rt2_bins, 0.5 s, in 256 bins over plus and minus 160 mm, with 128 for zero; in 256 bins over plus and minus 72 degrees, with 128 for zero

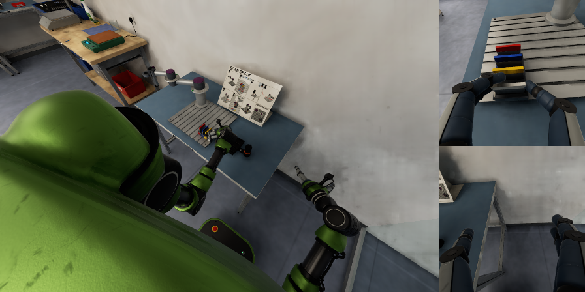R 540 -149 1002, 82 0 -57, 0 -100 0, 126, tips 0 -75 146, 12 74 147, -12 74 147. L 559 445 876, 2 79 -62, 98 -15 -15, 40, tips 0 29 145, 12 -18 144, -12 -38 147. Base. Camera 90 42 1628, 45 33 -83, 59 -80 0

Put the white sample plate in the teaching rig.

0 128 128 128 128 128 128 0 128 128 128 128 128 128 128 128 128 128 128 128 128 128 128 137 128 141 130 128 116 130 128 110 130 128 128 128
